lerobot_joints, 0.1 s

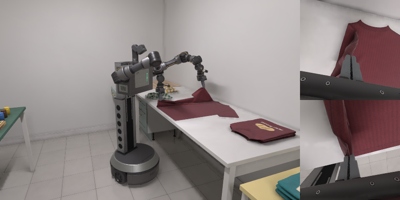R joints 119 -15 -106 119 -56 13 -12, 312 59 924, 0 0 -100, 83 -56 0, 2. L joints 123 43 -123 90 -83 5 7, 582 461 1020, 18 27 -95, 83 -56 0, 2. Torso joints 677. Base. Camera 1384 -1476 1440, -59 76 -27, 79 61 -1
{"right_j1.pos": 118.9, "right_j2.pos": -14.9, "right_j3.pos": -106.5, "right_j4.pos": 118.9, "right_j5.pos": -55.7, "right_j6.pos": 13.3, "right_j7.pos": -12.3, "right_grip.pos": 2, "left_j1.pos": 123.2, "left_j2.pos": 43.0, "left_j3.pos": -123.3, "left_j4.pos": 89.6, "left_j5.pos": -83.3, "left_j6.pos": 5.1, "left_j7.pos": 6.9, "left_grip.pos": 2, "t1.pos": 677.2, "forward.pos": 0.0, "left.pos": 0.0, "turn_left.pos": 0.0}

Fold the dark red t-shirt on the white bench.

{"right_j1.pos": 119.0, "right_j2.pos": -16.1, "right_j3.pos": -106.3, "right_j4.pos": 117.6, "right_j5.pos": -55.6, "right_j6.pos": 13.7, "right_j7.pos": -13.7, "right_grip.pos": 1, "left_j1.pos": 125.4, "left_j2.pos": 45.1, "left_j3.pos": -125.9, "left_j4.pos": 91.8, "left_j5.pos": -82.9, "left_j6.pos": 5.2, "left_j7.pos": 8.0, "left_grip.pos": 1, "t1.pos": 677.6, "forward.pos": 0.0, "left.pos": 0.0, "turn_left.pos": -1.0}
